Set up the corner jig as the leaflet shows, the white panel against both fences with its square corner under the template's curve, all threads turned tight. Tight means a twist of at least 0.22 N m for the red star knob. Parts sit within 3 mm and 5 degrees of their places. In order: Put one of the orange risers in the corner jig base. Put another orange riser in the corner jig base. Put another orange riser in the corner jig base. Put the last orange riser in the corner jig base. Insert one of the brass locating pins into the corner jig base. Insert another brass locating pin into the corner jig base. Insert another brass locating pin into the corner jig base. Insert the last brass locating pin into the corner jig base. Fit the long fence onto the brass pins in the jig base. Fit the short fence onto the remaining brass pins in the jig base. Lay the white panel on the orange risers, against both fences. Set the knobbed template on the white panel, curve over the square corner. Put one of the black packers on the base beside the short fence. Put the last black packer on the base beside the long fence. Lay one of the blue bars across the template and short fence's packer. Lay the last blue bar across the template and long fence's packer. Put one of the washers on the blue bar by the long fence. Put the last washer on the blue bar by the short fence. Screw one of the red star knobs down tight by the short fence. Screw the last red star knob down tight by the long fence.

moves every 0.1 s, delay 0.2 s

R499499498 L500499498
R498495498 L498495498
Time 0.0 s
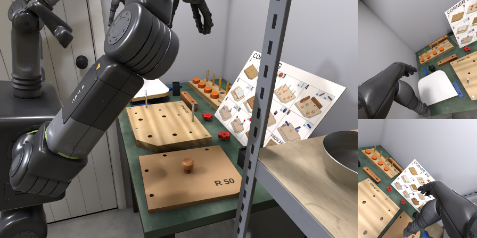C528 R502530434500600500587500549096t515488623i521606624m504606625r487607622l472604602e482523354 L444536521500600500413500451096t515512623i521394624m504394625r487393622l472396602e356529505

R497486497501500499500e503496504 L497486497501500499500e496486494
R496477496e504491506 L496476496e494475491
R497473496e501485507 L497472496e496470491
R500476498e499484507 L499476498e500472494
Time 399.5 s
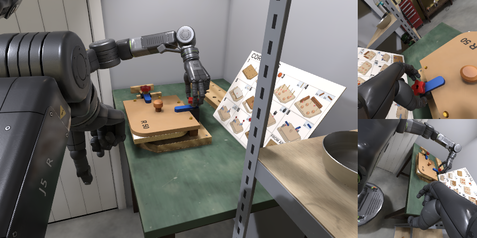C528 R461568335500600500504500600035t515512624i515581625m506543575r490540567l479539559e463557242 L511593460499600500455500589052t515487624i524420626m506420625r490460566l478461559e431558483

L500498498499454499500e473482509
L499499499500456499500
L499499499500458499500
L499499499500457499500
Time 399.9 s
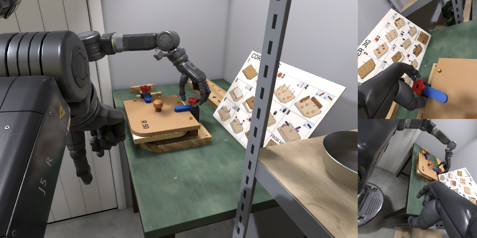C528 R461568335500600500504500600035t515512624i515581625m506543575r490540567l479539559e463557242 L511593459500600500407500538052t515487624i524420626m506420625r490460566l478461559e416553491

L499498499500456500500e507481492
L500498499500454500500
L500499499500450500500e526480481
L500500500500447500500
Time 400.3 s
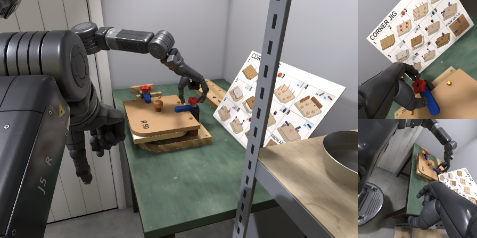C528 R461568335500600500504500600035t515512624i515581625m506543575r490540567l479539559e463557242 L511593459501600500403501475052t515487624i524420626m506420625r490460566l478461559e415546489

L500499500500447500500
L499499500500457501500e531490475
L499499500501476501500
hold
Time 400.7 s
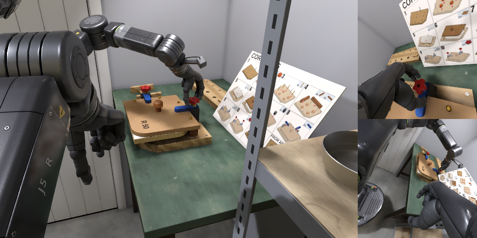C528 R461568334500600500504500600035t515512624i515581625m506543575r490540567l479539559e463557242 L511593459502600500446501416052t515487624i524420626m506420625r490460566l478461559e427539480

hold
hold
Lt500495500i500505500m500505500
hold
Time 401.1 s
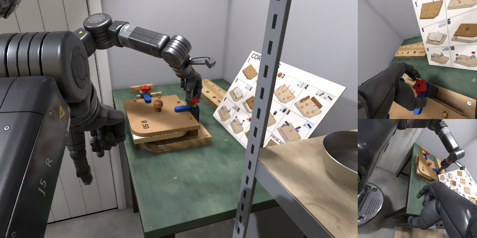C528 R461568334500600500504500600035t515512624i515581625m506543575r490540567l479539559e463557242 L511593459501600501458502409052t515487624i524420626m506420625r490460566l478461559e432537476

Lt500495500i500505500m500505500
Lt500496500i500506500m500505500
Lt500496500i500506500m500505500
Lt500496500i500506500m500505500
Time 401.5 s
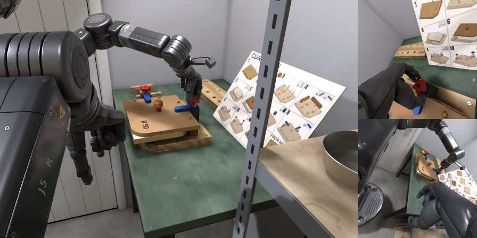C528 R461568334500600500504500600035t515512624i515581625m506543575r490540567l479539559e463557242 L511593459500600501458502409042t515482624i524425626m506425625r490460566l478461559e432537476

Lt499496500i499501499m500505500
Lt499496500m500505500
Lt500496500m500505500
Lt500495500m501500500
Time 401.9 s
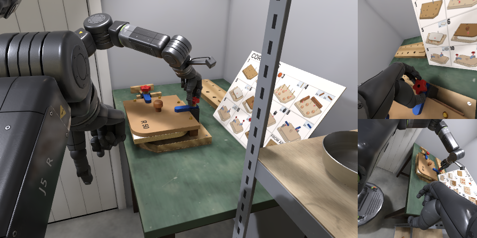C528 R461568335500600500504500600035t515512624i515581625m506543575r490540567l479539559e463557242 L512593459500600501458502409032t515477624i524428626m506431625r490460566l478461559e432537476

Lt500495500i500499500
Lt500496499i500502500m500504499
Lt501484495i499509498m499511496r500500498l501500499
L499499500t503473490i498516496m499517493r500500497l501500497
L499499500500506500500t503469487i498517495m499518492
L499498500500517500500t504469488m500518493r500500497l501500497
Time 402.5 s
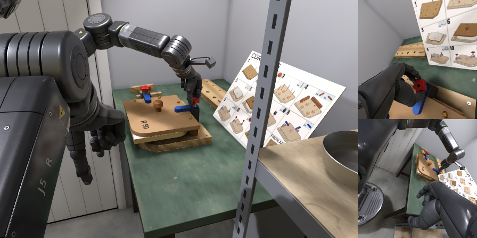C528 R461568335500600500504500600035t515512624i515581625m506543575r490540567l479539559e463557242 L511593459500600501458501409027t515472624i524428625m506433625r490460565l479461559e432537476

L499498500499526500500i498516496r500500497
L499498500499530499500t501470488l500500498e478506517
L500498499500531499500t498469487m500516493r500500497l500500498
L500498498500531499500t495469487l500500498
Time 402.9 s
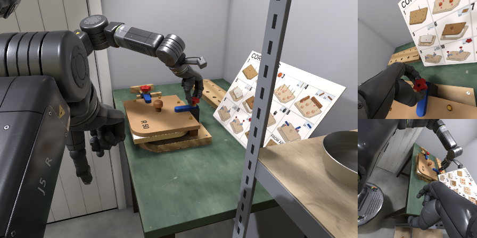C528 R461568335500600500504500600035t515512624i515581625m506543575r490540567l479539559e463557242 L511593460500600501435501424024t521472624i524429625m506435625r490460561l479460555e427539480

L500498497500528500500
L501498497500520500500t492470488r500499498l500499498
L501498496499514499500
L499499498500496500500
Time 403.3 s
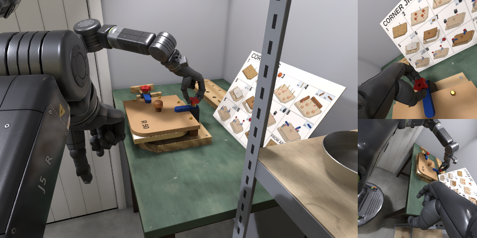C528 R461568335500600500504500600035t515512624i515581625m506543575r490540567l479539559e463557242 L511593460500600501410501456023t523471624i523429625m505435625r490460559l479460553e419542486

Lt490470487r500499499l500499499
hold
hold
Lt490470487i499516496r499499499
